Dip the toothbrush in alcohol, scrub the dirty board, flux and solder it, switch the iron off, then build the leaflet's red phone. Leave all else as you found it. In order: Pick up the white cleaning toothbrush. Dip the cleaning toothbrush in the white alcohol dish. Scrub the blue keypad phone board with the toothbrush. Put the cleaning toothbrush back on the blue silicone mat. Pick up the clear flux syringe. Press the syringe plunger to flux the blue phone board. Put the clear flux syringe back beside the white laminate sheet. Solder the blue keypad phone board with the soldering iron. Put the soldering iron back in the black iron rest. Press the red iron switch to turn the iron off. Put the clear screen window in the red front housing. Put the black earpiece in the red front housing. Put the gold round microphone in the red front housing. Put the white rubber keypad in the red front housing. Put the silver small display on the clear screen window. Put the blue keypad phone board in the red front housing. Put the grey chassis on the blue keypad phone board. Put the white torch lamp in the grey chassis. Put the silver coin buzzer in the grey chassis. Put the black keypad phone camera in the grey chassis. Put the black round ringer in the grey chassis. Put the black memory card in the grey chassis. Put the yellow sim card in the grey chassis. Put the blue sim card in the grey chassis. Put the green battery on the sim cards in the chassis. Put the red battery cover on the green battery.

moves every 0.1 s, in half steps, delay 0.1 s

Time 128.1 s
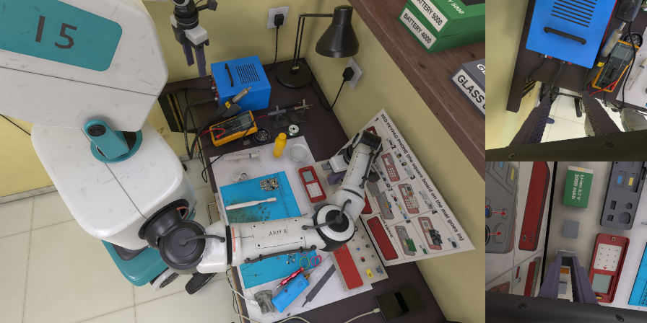C564 R588721337497600499404497473017e549641276 L461666420500600500566500425060e387605427

hold
hold
R500486500
R500472500500496500500
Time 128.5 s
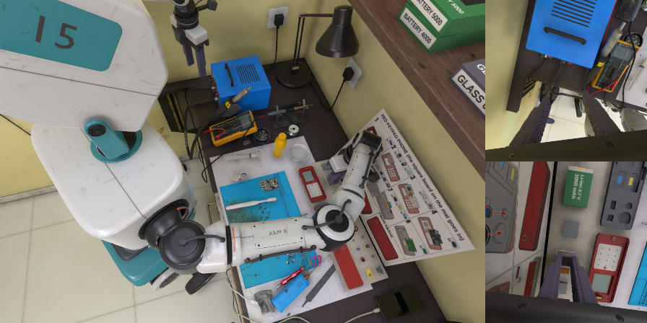C564 R588721337497600499404497473017e549641276 L461666420500600500566500425060e387605427

R496464500500478500500
R491468504500456500500
R486482504500440500500
R483494504502430499500e503492493
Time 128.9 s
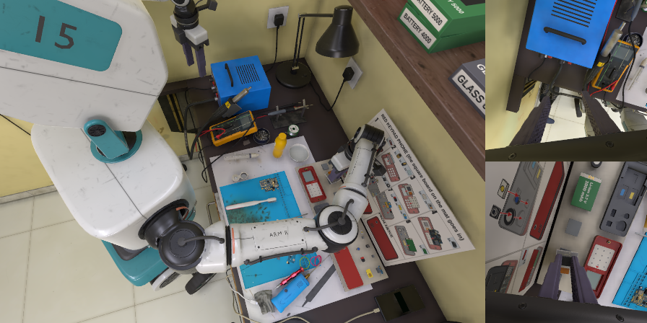C564 R586714338498600498413497452017e550638275 L461666420500600500566500425060e387605427

R483500504502426499500e501492487
R482500505502426499500e502496492
R482500505500426500500
R482498505501424502500
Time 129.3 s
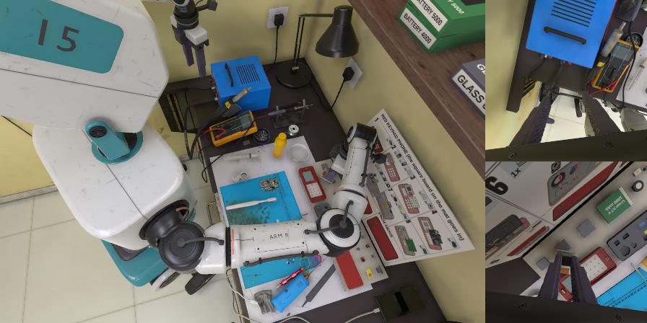C564 R582714339500600499451499413017e550637273 L461665420500600500566500425060e387606427

R482502505501424502500
R482500505502426499500
R482500505502426499500e501498494
R482500505501424502500e501494497
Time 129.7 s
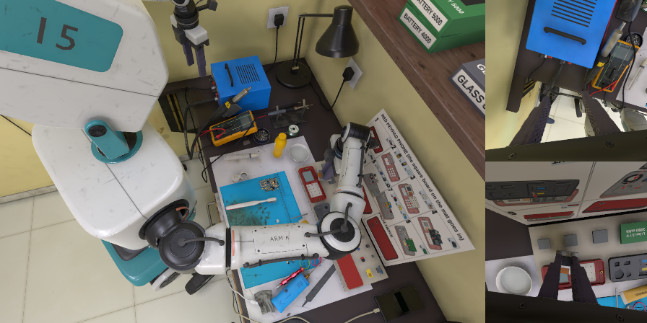C564 R578713340500600500506500400017e550638271 L461666420500600500566500425060e387605427

R483500506501424502500e500496496
R481500507501426502500e500500500
R480500506501426502500e500500500
R480500506501426502500e500500500
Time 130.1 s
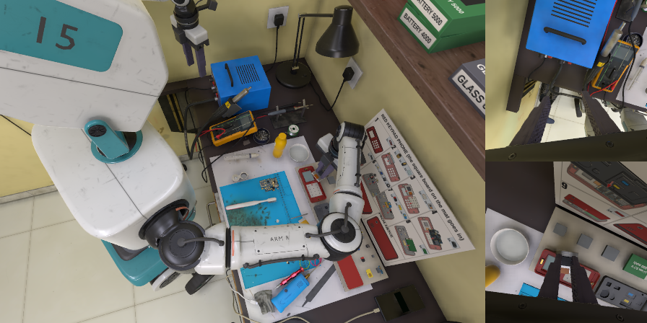C564 R574713341499600500559501419017e550637271 L461665420500600500566500425060e387605427

R482500505503424501500
R482500505501424502500
R482500505501426502500
R482500505501426502500
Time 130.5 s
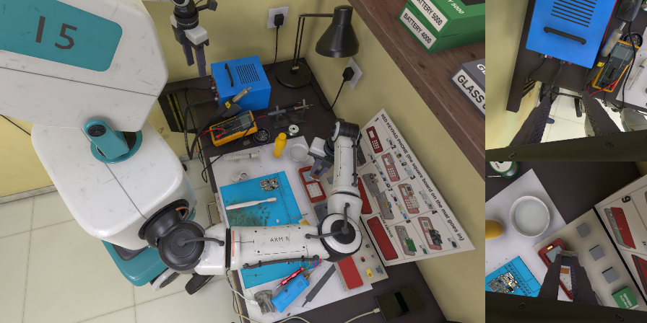C564 R570713342498600501593502464017e550637270 L461666420500600500566500425060e387605427

R481500503500426500500e500496504
R482502505500430500500e500496507
R486516504498446501500e499504510
R491532501499466503500
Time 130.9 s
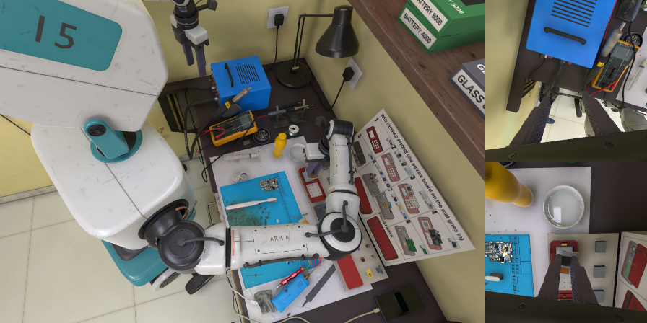C564 R566714343497600500599503517017e550637271 L461665420500600500566500425060e387605427

R496532500
R499522498502496499500
R500512500
hold
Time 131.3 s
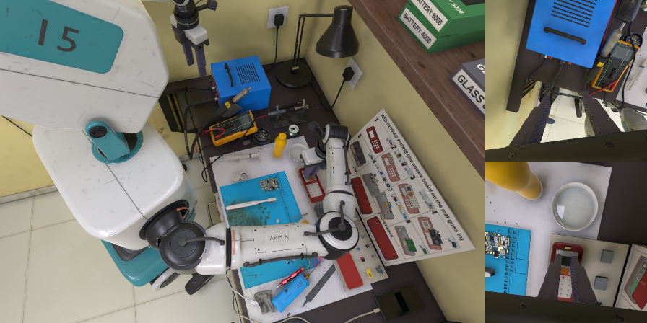C564 R565720343497600499596503527017e550640272 L461665420500600500566500425060e387605427

hold
hold
R499502498
R499506498
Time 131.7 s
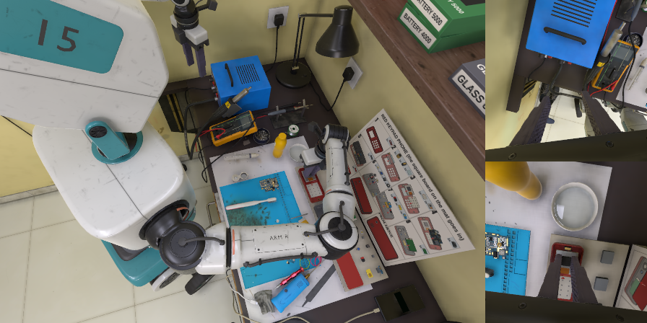C564 R566720343497600499596503527017e550640272 L461665420500600500566500425060e387605427

hold
R501502502
R499502503
hold
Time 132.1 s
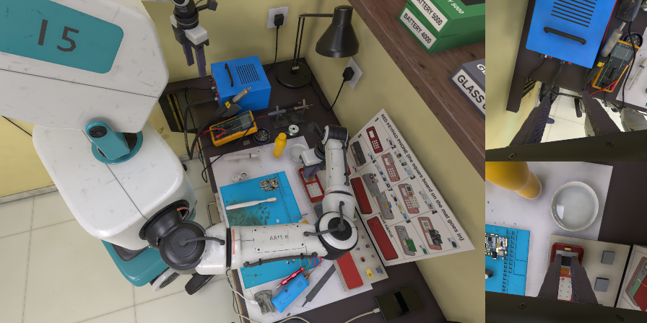C564 R565721343497600499596503527017e550640272 L461666420500600500566500425060e387605427

R500502500
R500500500500500500514
R500500500500500500505
hold
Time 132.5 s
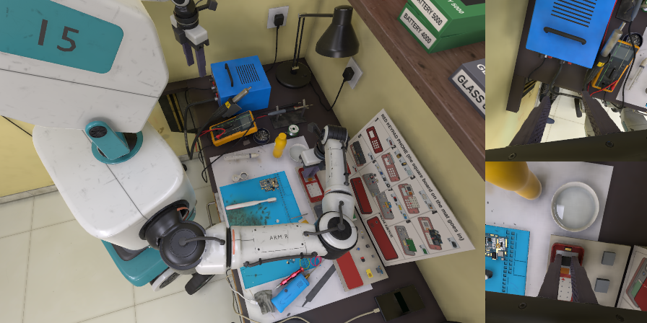C564 R565721343497600499596503527017e550641272 L461666420500600500566500425060e387605427

hold
hold
hold
hold
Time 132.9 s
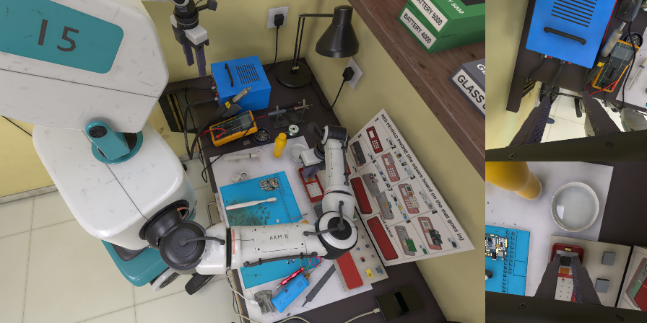C564 R565721344497600499596503527022e550641272 L461666420500600500566500425060e387605427

hold
hold
hold
R502488499
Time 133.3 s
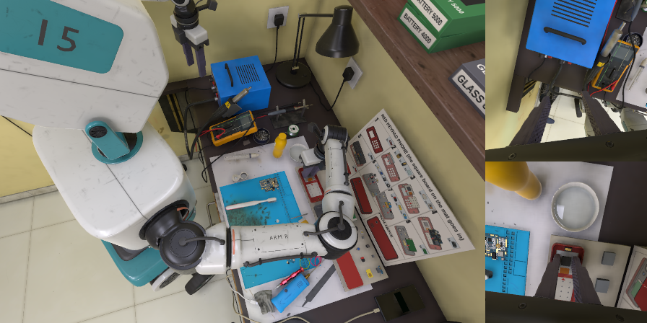C564 R565721344497600499596503527022e550641272 L461666420500600500566500425060e387605427

R499474498500500500492
R478464492
R454464484
R432476475499498498500
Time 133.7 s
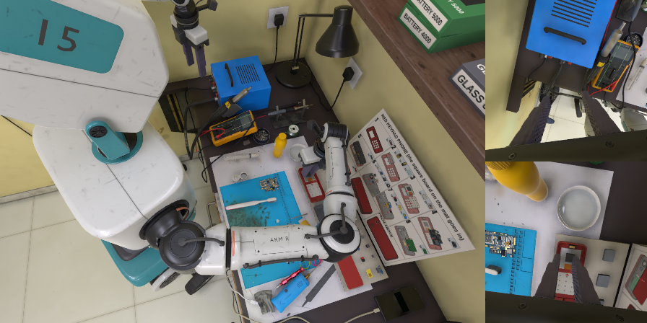C564 R562716342497600500596503527022e550639270 L461666420500600500566500425060e387605427

R416492469499496498500e501492464
R409500466499496498500e500492467
R407504467500498500500e499496469
R416512469500498500500e499504477
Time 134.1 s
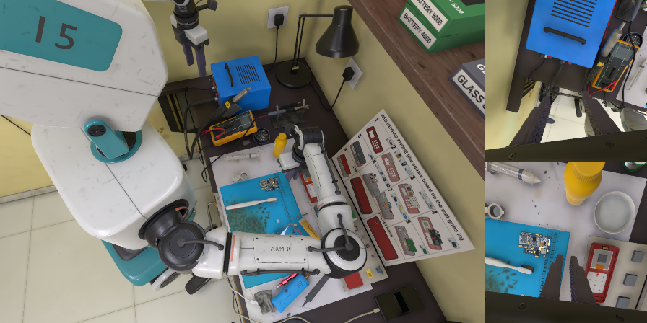C564 R544714336500600500596500529014e551636262 L461666420500600500566500425060e387605427

R429522475
R457528485498498501500
R482526495
R494518499
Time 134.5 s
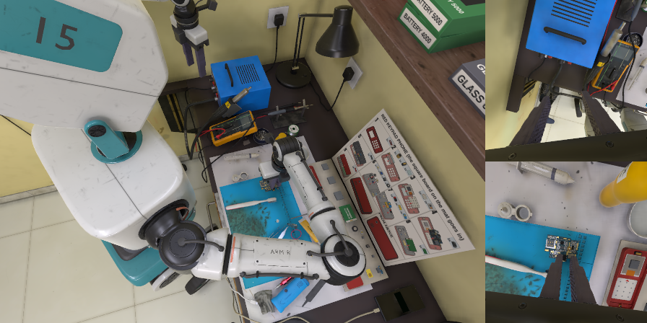C564 R532718331501600500595499530014e550638259 L461666420500600500566500425060e387605427

hold
hold
hold
R500508500
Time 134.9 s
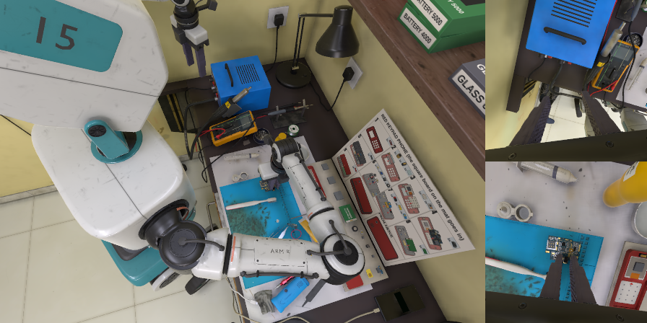C564 R531720331500600499595500530014e550639260 L461665420500600500566500425060e387605427

R500514500501502502500
R500518500
R500514500
R498508501
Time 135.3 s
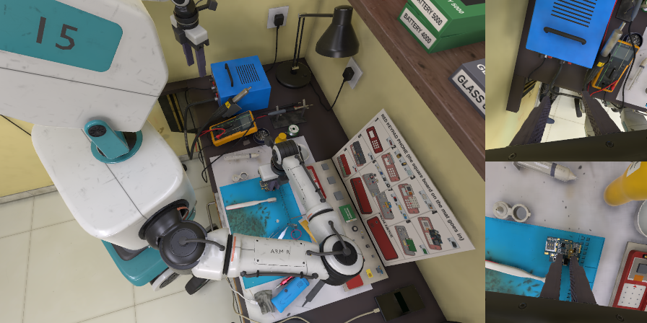C564 R531723331499600500596501530014e550641260 L461665420500600500566500425060e387605427

hold
hold
R500500500500500500493
hold
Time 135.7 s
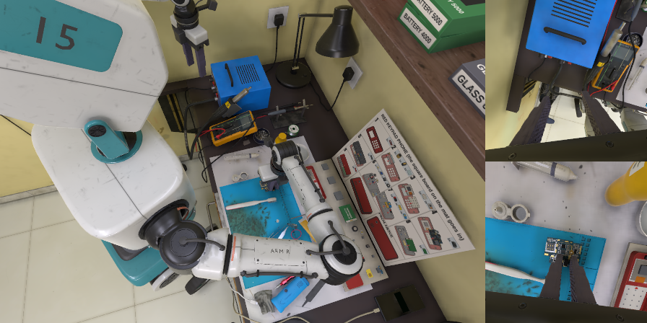C564 R531723331499600500596501530014e550641260 L461666420500600500566500425060e387605427

hold
hold
hold
hold
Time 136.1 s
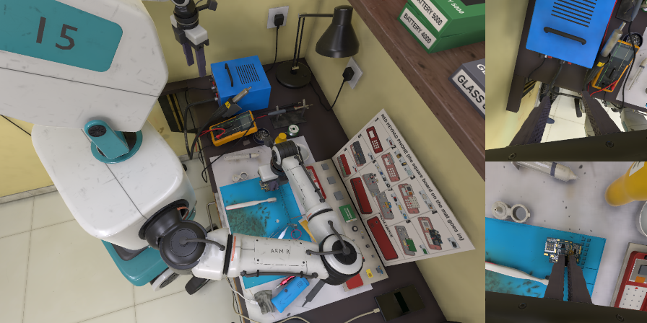C564 R531723331499600500596501530007e550641260 L461666420500600500566500425060e387605427

R500488500500500500497
R503472501500498500500
R512456500502490499500
R523452499500476500500
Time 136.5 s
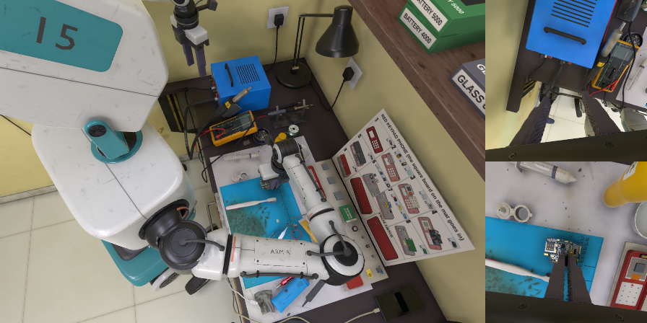C564 R532719331499600500595501531006e550640259 L461666420500600500566500425060e387605427

R543468501500454500500
R560488501500436500500e500486493
R568500502501430502500e500490488
R568500502503428501500
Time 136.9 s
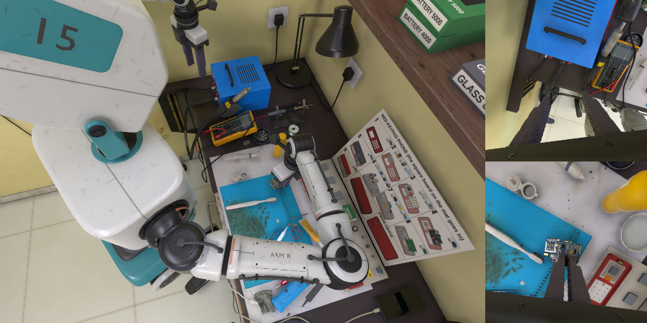C564 R542714331499600500577500564006e550636257 L461666420500600500566500425060e387605427

R567500500503426501500
R568500502501426502500
R568500502501426502500
R568500502500426500500
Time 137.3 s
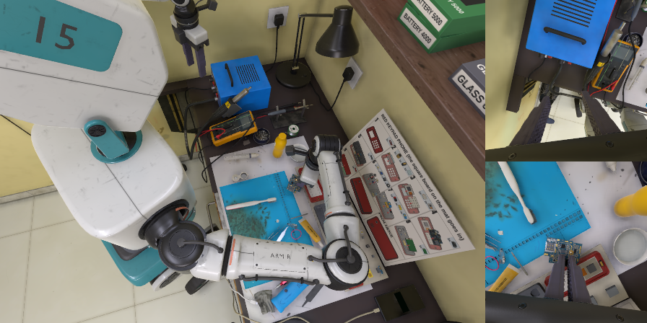C564 R557713332497600501532501595006e550636257 L461666420500600500566500425060e387605427

R565500501500428500500
R560502501500432500500e501494521
R545518500502450499500
R526532500502472499500
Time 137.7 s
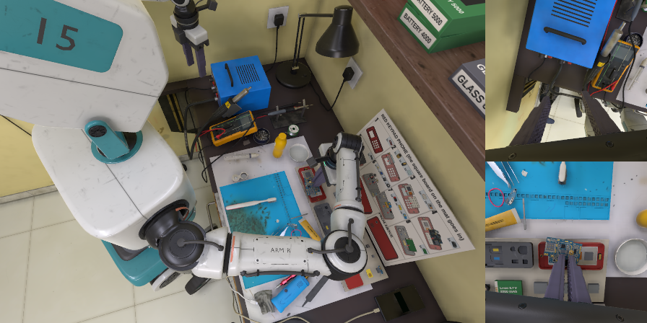C564 R570714332496600499482501598006e551636261 L461666420500600500566500425060e387605427

R509532499500488500500
R502522499
R500512500
hold
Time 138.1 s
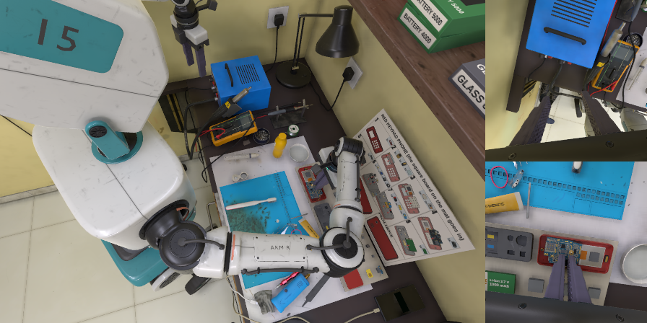C564 R572720332495600498473500596006e550639263 L461665420500600500566500425060e387605427

hold
hold
R500500500
R500502500
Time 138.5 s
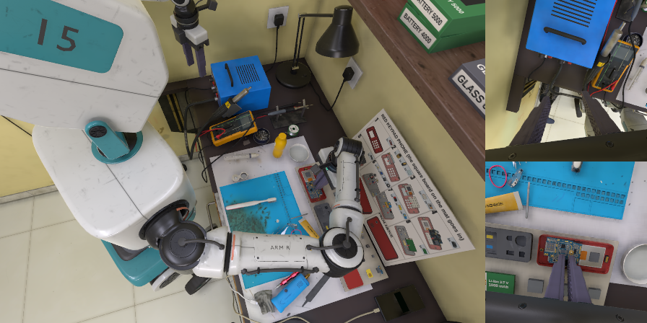C564 R572720332496600499474500596006e550639263 L461666420500600500566500425060e387605427

hold
R500504500
hold
R500500500500500500505
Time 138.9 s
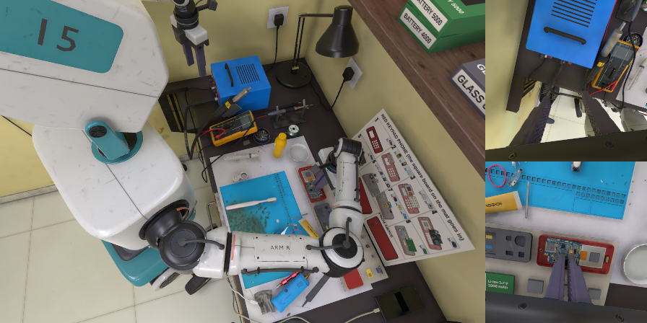C564 R572721332496600499474500596006e550639263 L461666420500600500566500425060e387605427

hold
hold
hold
hold
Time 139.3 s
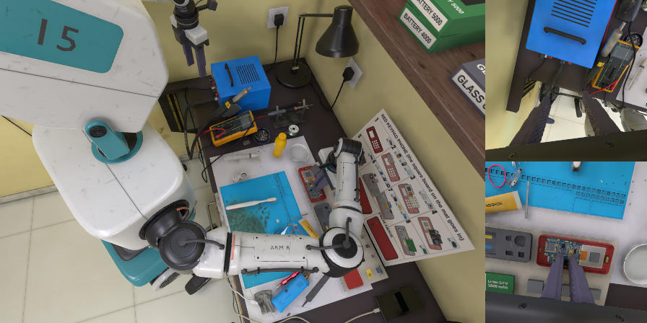C564 R572721332496600499474500596011e550639263 L461666420500600500566500425060e387605427

hold
hold
hold
R502488499
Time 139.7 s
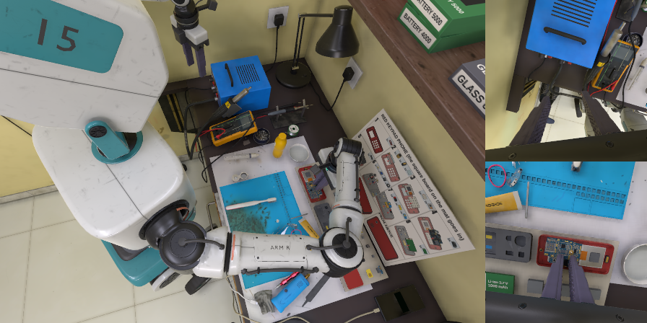C564 R572721332496600499474500596011e550639263 L461666420500600500566500425060e387605427

R502474496500502500540
R505466485500520500540
R507466470499542498540
R507478455499558498540
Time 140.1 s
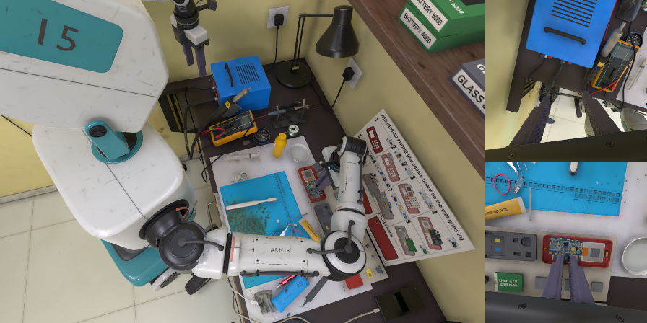C564 R573715329496600499484500599019e550638261 L461666420500600500566500425060e387605427

R508492450499568498536
R510500446499572498500e494492454
R510502446497572499500
R510500446497572499500
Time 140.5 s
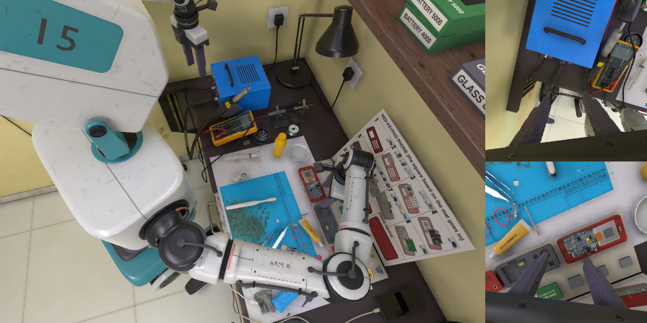C564 R575713318498600500535501594066e549636250 L461665420500600500566500425060e387605427

R507502445497572499500
R507500445497572499500
R509500444497572502500
R509502447497568502500
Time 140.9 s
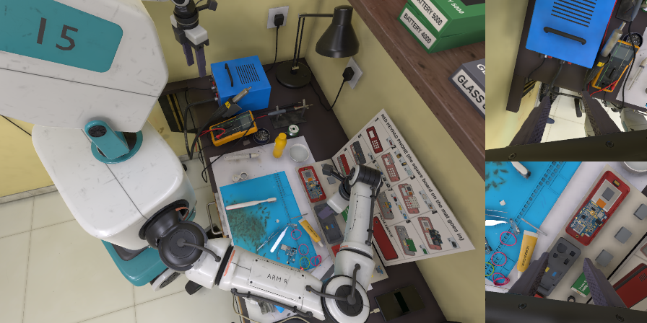C564 R577713306498600500578502562066e547636240 L461666420500600500566500425060e387605427

R508504454497562499500e489492469
R505514471497542499500e491494479
R501522487500520500500
R501518494
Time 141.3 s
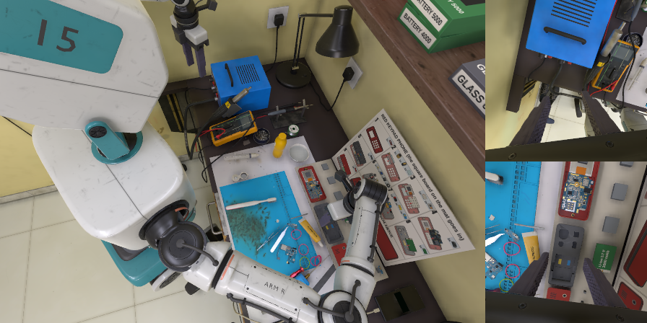C564 R578716298497600499596503528066e544635234 L461666420500600500566500425060e387605427

R501506497
hold
hold
hold
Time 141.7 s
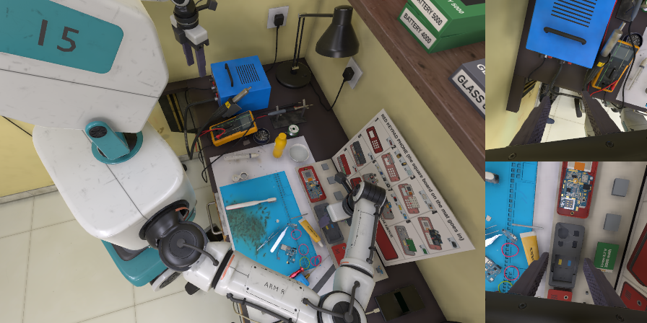C564 R579717298497600499596503527066e544636233 L461665420500600500566500425060e387605427

R498510501
R497522502498500501500
R497524499
R500520500
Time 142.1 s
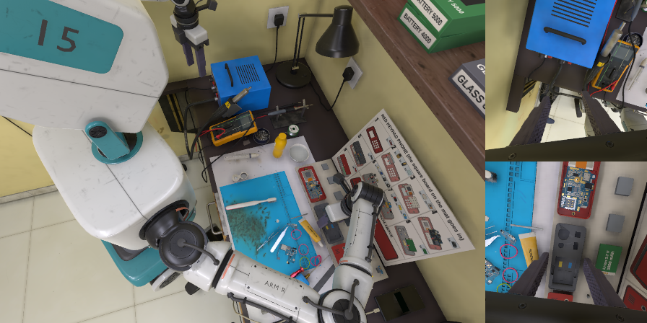C564 R578720298497600499596504527066e544636234 L461665420500600500566500425060e387605427

R500512500
hold
hold
R500500500500500500487
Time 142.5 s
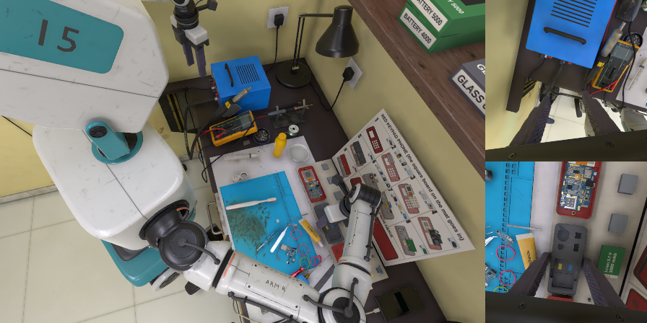C564 R578722298497600499596504527066e545637235 L461666420500600500566500425060e387605427

hold
hold
hold
hold
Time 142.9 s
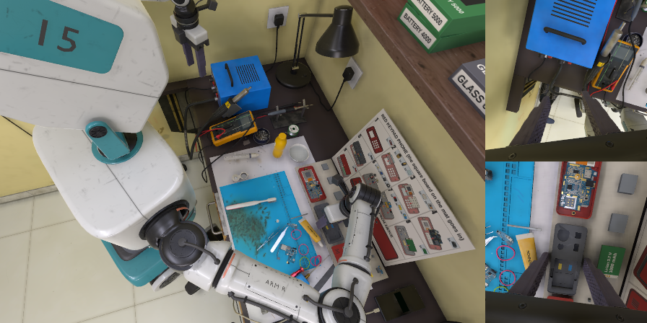C564 R578722298497600499596504527060e545637235 L461666420500600500566500425060e387605427

hold
hold
R500500500500500500496
hold
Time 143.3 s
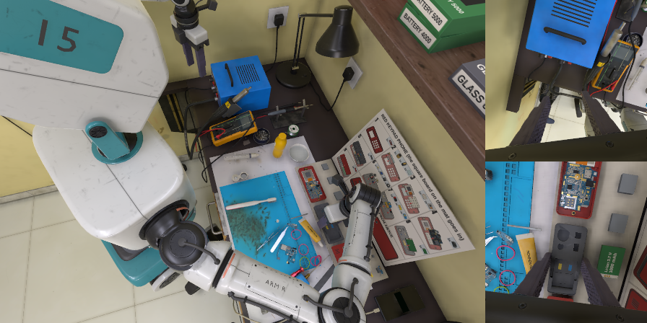C564 R578722298497600499596504527057e545637235 L461666420500600500566500425060e387605427

hold
R500488500
R499474503
R498460516
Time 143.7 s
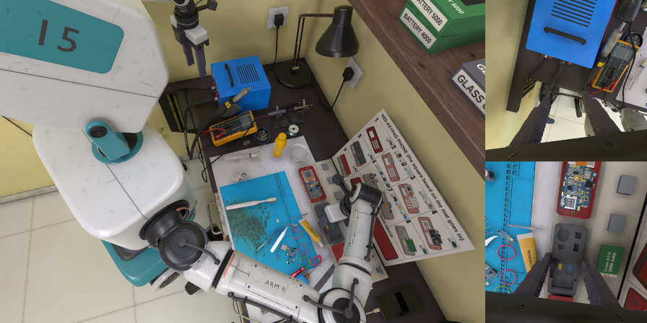C564 R578720298497600499596503527057e545637235 L461666420500600500566500425060e387606427

R493456533
R484470560
R477488582500500500500
R476498592
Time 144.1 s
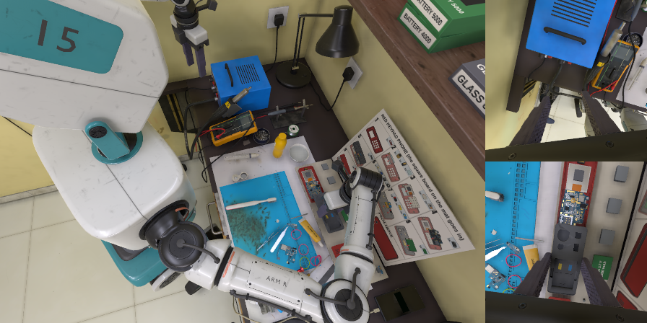C564 R576713307497600499596504527057e546635239 L461665420500600500566500425060e387605427

R475498595
R474498593e513498575
R476502585e509496573
R484514560
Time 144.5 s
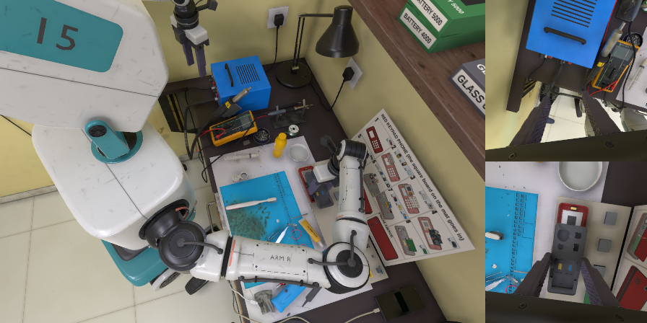C564 R570713328497600499596504527057e550636255 L461665420500600500566500425060e387605427

R490528533
R495528515
R498520504
R500510500
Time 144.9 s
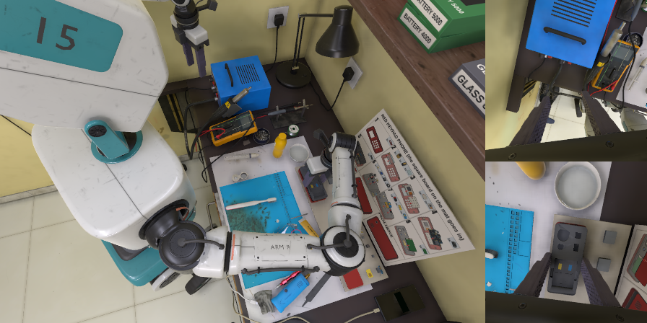C564 R568718334497600499596503527057e551638264 L461666420500600500566500425060e387605427

hold
hold
hold
R500502500
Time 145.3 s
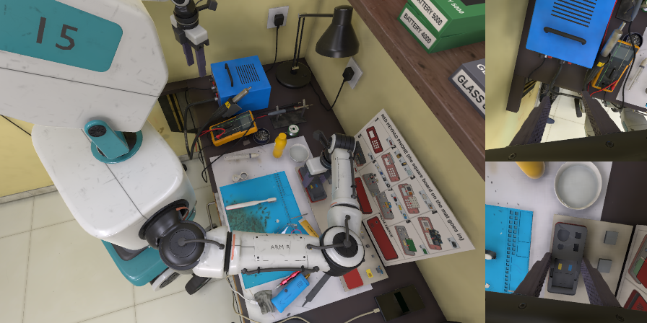C564 R568719334497600499596503527057e550638264 L461665420500600500566500425060e387605427

hold
R500504500
R500506500
hold
